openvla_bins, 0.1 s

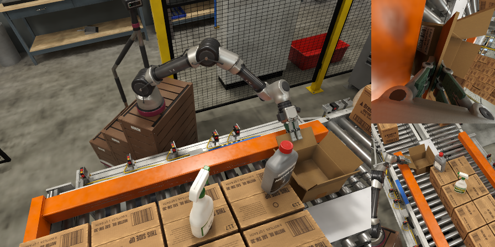R 528 66 1146, 28 96 -11, 9 -14 -99, 4. Camera 1820, -10 -71 -70

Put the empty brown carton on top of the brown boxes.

127 120 121 128 128 128 0
